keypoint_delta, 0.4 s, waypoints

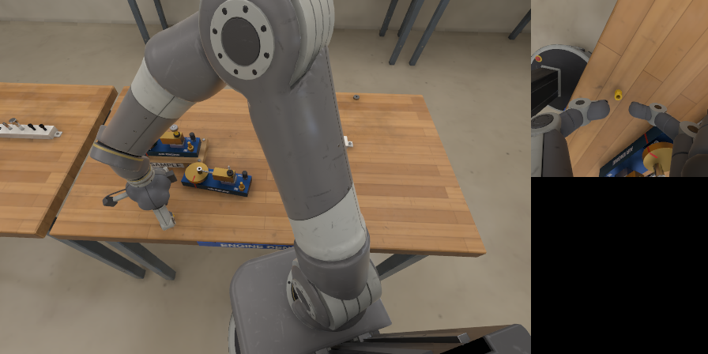R -279 675 317, 0 100 0, -44 0 90, 25, tips 0 -25 158, 30 125 157, 0 23 160, -30 125 157. Base. Camera 720, 0 85 53, 100 0 0

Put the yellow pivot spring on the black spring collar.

R500540501t500500500i500500500m500499500r500500500
